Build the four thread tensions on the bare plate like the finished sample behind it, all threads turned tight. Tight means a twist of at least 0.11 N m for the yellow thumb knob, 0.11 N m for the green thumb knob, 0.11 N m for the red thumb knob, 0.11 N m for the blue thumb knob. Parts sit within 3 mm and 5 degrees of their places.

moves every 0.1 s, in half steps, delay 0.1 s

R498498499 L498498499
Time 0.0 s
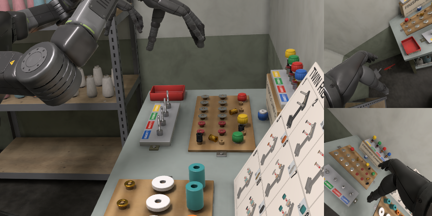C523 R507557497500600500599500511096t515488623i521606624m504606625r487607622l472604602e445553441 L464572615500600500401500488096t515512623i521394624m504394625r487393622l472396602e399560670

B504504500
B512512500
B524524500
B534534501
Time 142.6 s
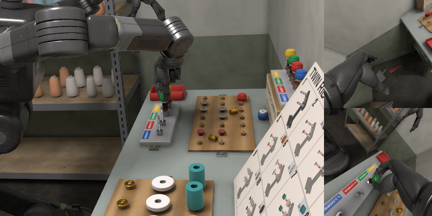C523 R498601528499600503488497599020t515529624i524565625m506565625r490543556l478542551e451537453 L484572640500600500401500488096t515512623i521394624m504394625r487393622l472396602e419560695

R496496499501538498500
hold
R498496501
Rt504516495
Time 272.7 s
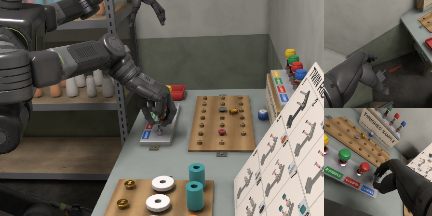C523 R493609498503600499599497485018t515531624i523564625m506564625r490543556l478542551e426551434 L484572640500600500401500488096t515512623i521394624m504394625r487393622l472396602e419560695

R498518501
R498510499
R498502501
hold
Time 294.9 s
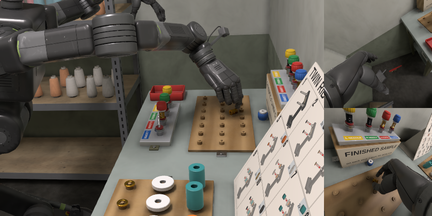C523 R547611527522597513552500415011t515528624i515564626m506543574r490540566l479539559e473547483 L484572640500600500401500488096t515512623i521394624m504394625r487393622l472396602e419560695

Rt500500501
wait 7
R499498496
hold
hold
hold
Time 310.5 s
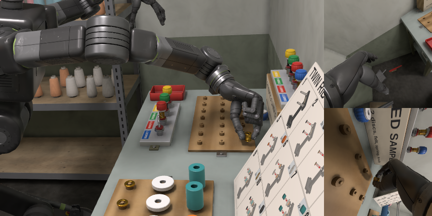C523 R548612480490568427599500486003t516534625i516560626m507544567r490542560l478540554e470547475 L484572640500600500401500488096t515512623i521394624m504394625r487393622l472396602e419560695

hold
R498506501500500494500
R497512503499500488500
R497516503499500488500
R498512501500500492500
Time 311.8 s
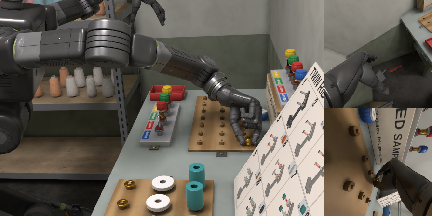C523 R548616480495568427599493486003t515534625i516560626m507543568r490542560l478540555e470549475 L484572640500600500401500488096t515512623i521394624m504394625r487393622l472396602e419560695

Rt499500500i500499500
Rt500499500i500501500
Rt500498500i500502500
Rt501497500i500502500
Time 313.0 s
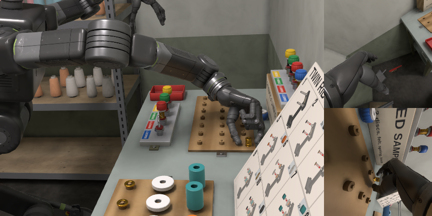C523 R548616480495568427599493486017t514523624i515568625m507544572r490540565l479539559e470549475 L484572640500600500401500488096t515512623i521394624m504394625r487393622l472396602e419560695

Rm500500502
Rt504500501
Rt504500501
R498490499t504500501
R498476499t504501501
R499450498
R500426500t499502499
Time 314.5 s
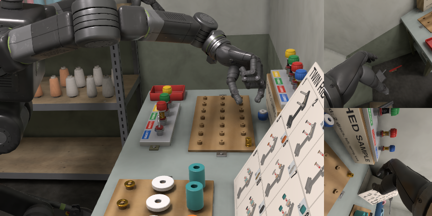C523 R548588480495568427599493486015t515526624i515568625m507543574r490540566l479539560e465536472 L484572640500600500401500488096t515512623i521394624m504394625r487393622l472396602e419560695

hold
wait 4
Rt500496501i500505502m499500505
Rt500485502i502515502m498505523
Rt500472501i505528501m497528544
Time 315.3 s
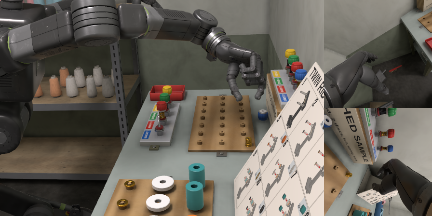C523 R548587480495568427599493486016t515525624i515569625m507543574r490540566l479539560e465536472 L484572640500600500401500488096t515512623i521394624m504394625r487393622l472396602e419560695

Rt500468498i504530498m499552545
Rt500475497i506522497m501553529
Ri505511497m501539508
Rm502519500
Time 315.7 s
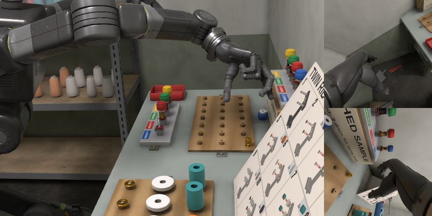C523 R548587480495568427599493486086t515493624i520602625m505587625r490540566l479539560e465536472 L484572640500600500401500488096t515512623i521394624m504394625r487393622l472396602e419560695

hold
R499496498t500502501i500494501m500496500
R499490498t500508501i500488501m500488500
R498480499t500511501i500484501m500488500
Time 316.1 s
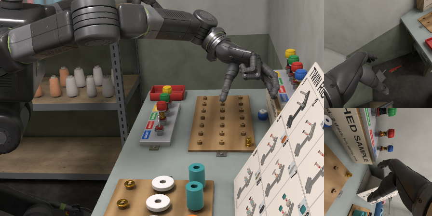C523 R548587480495568427599493486096t515488623i524604624m506605625r490540566l479539560e465536472 L484572640500600500401500488096t515512623i521394624m504394625r487393622l472396602e419560695

R498472501t500513501i500487500m500488500
R498470499i500487500m500488500
R498470499502500499500i500487500m500488500
R498476499506500498500t500503498i500487500m500488500
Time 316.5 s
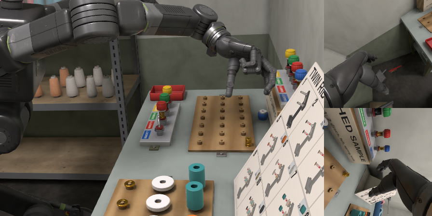C523 R548583480495568427599493486070t515503626i524586625m506589625r490540566l479539560e464534472 L484572640500600500401500488096t515512623i521394624m504394625r487393622l472396602e419560695

R497494497510500499500t500508499i500488500m500488500
R497512497514498498500t500510500i500489500m500488500
R496522495518498499500t500511500i500495500m500489500
R496526495520498498500t500512500i500496500m500495500
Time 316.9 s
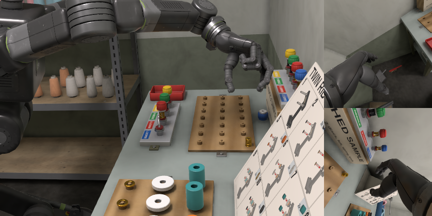C523 R548581480495572431599493486048t515510624i524571625m506574625r490540566l479539560e463534470 L484572640500600500401500488096t515512623i521394624m504394625r487393622l472396602e419560695

R496526495522500498500t500511500i500498500m500496500
R497526497524498497500t500511500
R499524496526498497500t500502500i500498500m500496500l500500499
R496524495526498497500t500501500i500499500m500499500l500499500
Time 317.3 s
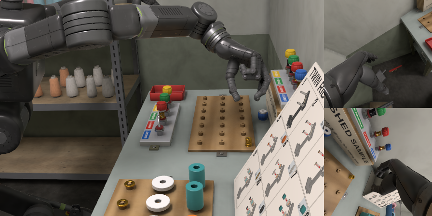C523 R548587480497581442599493486029t515523625i524567625m506567625r490540566l479539560e461536465 L484572640500600500401500488096t515512623i521394624m504394625r487393622l472396602e419560695

R496524495526498497500t500502500l501500500
R496524495529498498500t501507499i500498500m500499499r500500499l500500499
R498526492529498498500t500503500i500501500m500501500r499500500l500501500
R498524494528500496500i500501500
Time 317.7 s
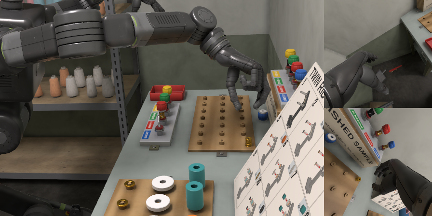C523 R548593479499590457599494486025t515526624i524565625m506566625r490540566l479539559e458540459 L484572640500600500401500488096t515512623i521394624m504394625r487393622l472396602e419560695

R496526495528500496500t500499500r500500501l500500501
R496526495528498496500
R498526492526498497500
R498526494524498497500
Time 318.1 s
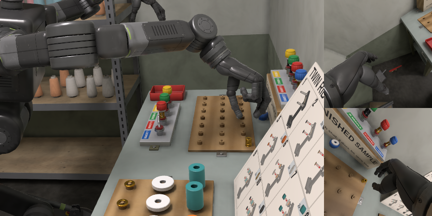C523 R548598479501597475599495486024t515527624i524566625m506566625r490540566l479539560e454544454 L484572640500600500401500488096t515512623i521394624m504394625r487393622l472396602e419560695

R499526496522500498500
R497528497520500498500
R497526497520498498500
R497524497518498499500
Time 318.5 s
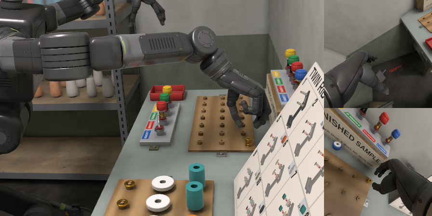C523 R548604478503599490599496485024t515527624i524566625m506566625r490540566l479539560e452548451 L484572640500600500401500488096t515512623i521394624m504394625r487393622l472396602e419560695

R497520497512500499500
R498514499506500498500
R498504499504500499500
hold
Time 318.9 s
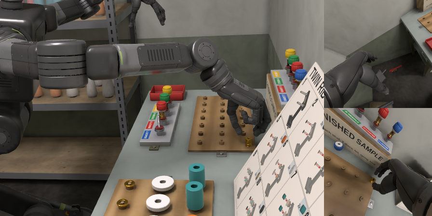C523 R548609478504600499599496486024t515527624i524566625m506566625r490540566l479539560e450551449 L484572640500600500401500488096t515512623i521394624m504394625r487393622l472396602e419560695

hold
hold
R499508502
R499518502
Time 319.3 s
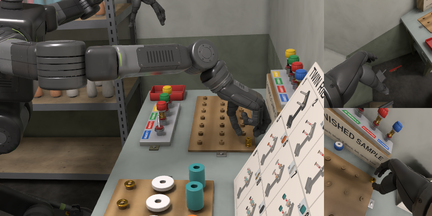C523 R548609478504600500599496486024t515527624i524566625m506566625r490540566l479539560e450551449 L484572640500600500401500488096t515512623i521394624m504394625r487393622l472396602e419560695

R498526501
R498526501
R498520501
R498512501
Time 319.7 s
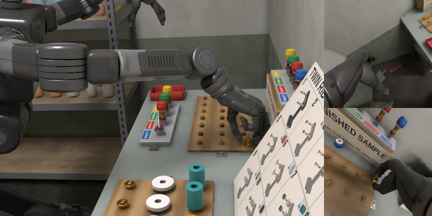C523 R548613478504600500599496486024t515527624i524566625m506566625r490540566l479539560e450553449 L484572640500600500401500488096t515512623i521394624m504394625r487393622l472396602e419560695

hold
hold
hold
Rt500502500i500498500m500497500
R498496501500502500500t500505500i500495500m500495500
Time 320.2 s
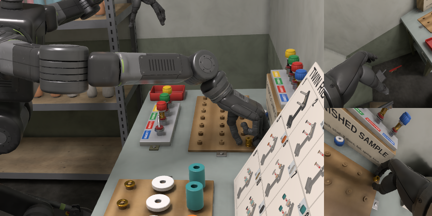C523 R548615478504600500599496486024t515527624i524566625m506566625r490540566l479539560e451553449 L484572640500600500401500488096t515512623i521394624m504394625r487393622l472396602e419560695

Rm500495500
Rt500504500i500495500m500495500
Rt500504500i500495500m500495500
Ri500495500m500495500
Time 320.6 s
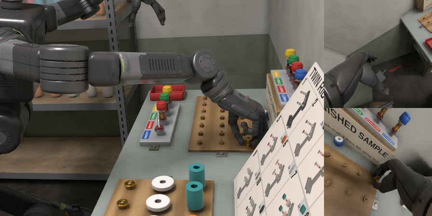C523 R548615478503600500599497485014t515532624i524561625m506560625r490540566l479539560e451553449 L484572640500600500401500488096t515512623i521394624m504394625r487393622l472396602e419560695

Rt500504500i500495500m500495500
R498496501t500499500i500494500m500499500
R494490502t500504499i499498499m500498499e498488501
R488480503500498500500t501510497i499497498m500496498r500501498l500500498e495484497
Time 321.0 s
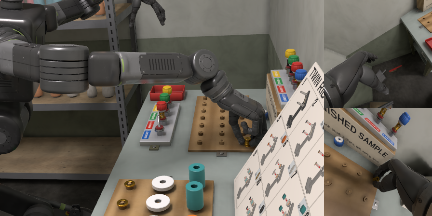C523 R548615478503600500599497485009t515532625i524556626m506557626r490540566l479539560e451553449 L484572640500600500401500488096t515512623i521394624m504394625r487393622l472396602e419560695

R466474512t501514495i499497497m500495497r500500497l501500497e481488485
R442474521t501511497i499497499m500496498
R415470531i499495498m500495497r500500497l501501497
R401466537i499494498m499494497r500500497
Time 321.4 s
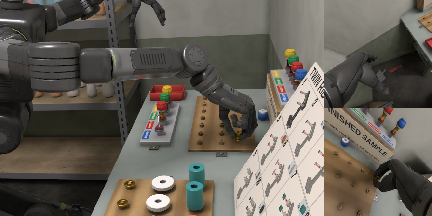C523 R540611481504600500599496486007t516535624i524558625m506557625r490540563l479539557e447551446 L484573640500600500401500488096t515512623i521394624m504394625r487393622l472396602e419560695

R391466540t501511497i499493498m499493497l500500498
R387468541t501513495r500500497l500500498
R389468541t501514495i498493498l500500498
R390468543r500500497l500501498
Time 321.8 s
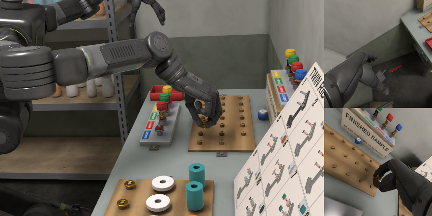C523 R520605488504600500599496486006t516535624i524557625m506556625r491540560l479540554e436551439 L484572640500600500401500488096t515512623i521394624m504394625r487393622l472396602e419560695

R393470542t501513496r500501497l500501498
R399472538e469498486
R417476530e478496490
R438482522r499501499l500501499e484496494
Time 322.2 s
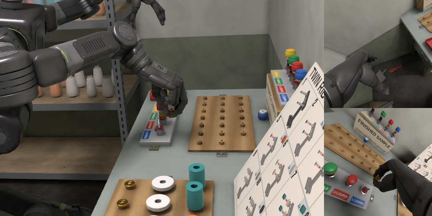C523 R500599496504600500599496486006t516536624i524557625m506556625r491541557l479541552e428552435 L484572640500600500401500488096t515512623i521394624m504394625r487393622l472396602e419560695

R460492514
R481498508
Rt500513496r500502499
R498500501
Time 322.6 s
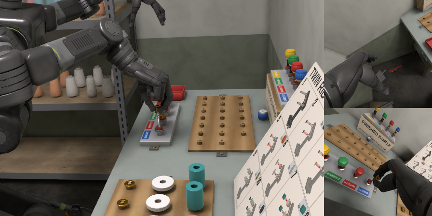C523 R493598498504600500599496486006t516536624i524557625m506556625r490542556l478542551e425552434 L484572640500600500401500488096t515512623i521394624m504394625r487393622l472396602e419560695

hold
hold
R498502501
R498508501
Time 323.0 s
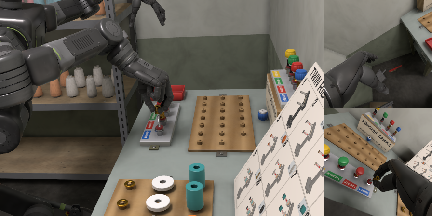C523 R493598498503600500599497486006t515536624i524557625m506556625r490543556l478542551e425552434 L484572640500600500401500488096t515512623i521394624m504394625r487393622l472396602e419560695

R498510501
R498512501
R498518501
R498528501
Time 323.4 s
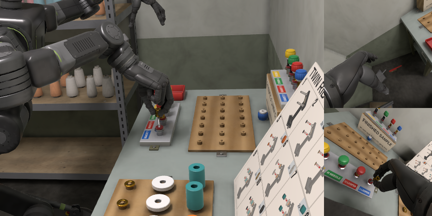C523 R493601498503600500599497486006t515536624i524557625m506556625r490543556l478542551e425552434 L484572640500600500401500488096t515512623i521394624m504394625r487393622l472396602e419560695

R498532501
R498532501
R498522501
R498512501
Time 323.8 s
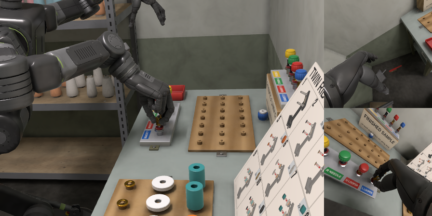C523 R493607498503600500599497486006t515536624i524557625m506556625r490543556l478542551e426554434 L484572640500600500401500488096t515512623i521394624m504394625r487393622l472396602e419560695

hold
hold
Rt501510497i499494498m500495498
R498500499500502500500t500503499i500498499m500498499
Rt500499500i500501500m500501500
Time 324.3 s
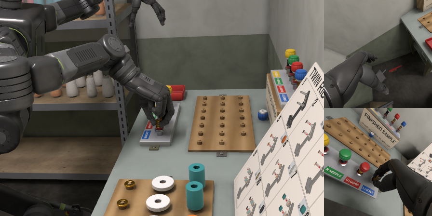C523 R493608499503600500599497486006t515535624i524557625m506557625r490543556l478542551e426554434 L484572640500600500401500488096t515512623i521394624m504394625r487393622l472396602e419560695

Rt500499500i500502500
R498498501t500498500i500502500m500502500
Rt500498500i500503500m500503500
R500490500t500494500i500507500m500507500r500499501l500499501
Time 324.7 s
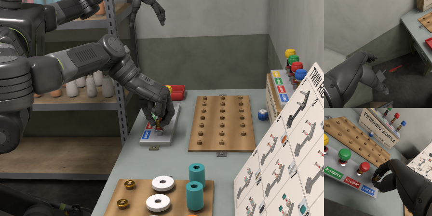C523 R493608498503600500599497485011t515533624i524559625m506558625r490543556l478542551e426554434 L484572640500600500401500488096t515512623i521394624m504394625r487393622l472396602e419560695

R500482500499498498500t500495500m500507500r500499502l500500503
R498472501t500497500r500498506l500498505
R496470501r500499504l500499503
R498476501r500498506l501498505
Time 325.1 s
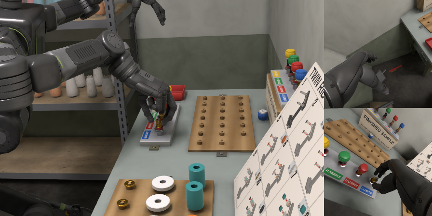C523 R493605498504600500599496486022t515528624i524565625m506565625r490541560l478540555e426554434 L484572640500600500401500488096t515512623i521394624m504394625r487393622l472396602e419560695

R500486500r500499505
Rm501500500l501499503
Rl500500502
Rr500500501
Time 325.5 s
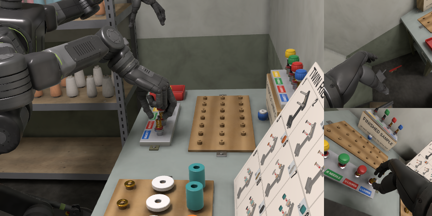C523 R493603498504600500599496486022t515528624i524566625m506566625r490540565l479539559e426553434 L484572640500600500401500488096t515512623i521394624m504394625r487393622l472396602e419560695

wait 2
Rt500499500i499502500m500499500
Rt500490502i499512502m499493496
Rt500476502i496526502m498481477
Rt500467500i496533499m499480461
Rt500469497i493528496m499486460
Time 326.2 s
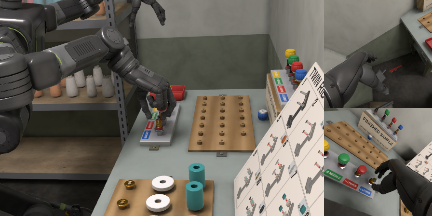C523 R493603498504600500599496486033t515519626i523578628m507557619r490540566l478539560e426553434 L484572640500600500401500488096t515512623i521394624m504394625r487393622l472396602e419560695

Rm501497475
Ri495507498m501499489
Rm501499494
Rm500500496
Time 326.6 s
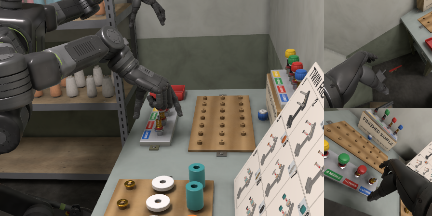C523 R493603498504600500599496486070t515489623i516605624m506544579r490540566l478539560e426553434 L484572640500600500401500488096t515512623i521394624m504394625r487393622l472396602e419560695

R498496501t500506501i500492502m500500497
R498486501t500512501i500488502
R498470501t500515501i500488501
R505446503502504499500t500513500i500488500
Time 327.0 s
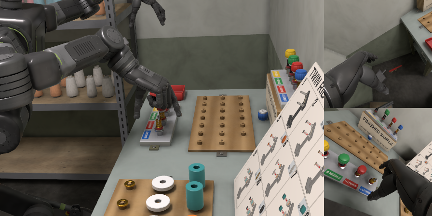C523 R493602498504600500599496486062t515494624i515599625m506543575r490540566l478539560e426553434 L484572640500600500401500488096t515512623i521394624m504394625r487393622l472396602e419560695

R518430505504508501500t500512500i500489500
R552448514510522499500t500513500i500488500e545464526
R586482523516536497500t500513500i500488500e571462537
R608516529521550494500t500511500i500489500e590470551
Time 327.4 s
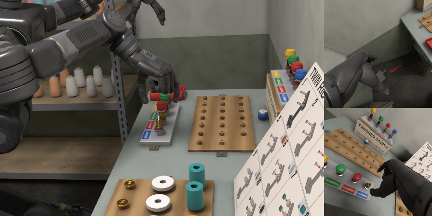C523 R498592500504600503598497480039t515510624i515584626m506543575r490540566l478539560e429549436 L484572640500600500401500488096t515512623i521394624m504394625r487393622l472396602e419560695

R610530528524556491500t500501500i500497500e588486560
R608536529527564486500t501505499i501493499m500500498r500500499l501500498
R606538527528568481500t501500500i500497500m500501500r500500501l501500500
R605538530526570476500t500503500
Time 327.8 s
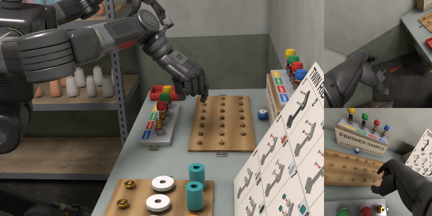C523 R519596506512598515584498446026t515518624i515575625m506543574r490540566l478539560e446545447 L484573640500600500401500488096t515512623i521394624m504394625r487393622l472396602e419560695

R605538530524570474500t500502500i500497500m500500501r500500501
R608538533519570472500t500501500i500499500
R608540533517568472500t500503499i500496499
R601538533511560474500t499500500i500501500e572532619
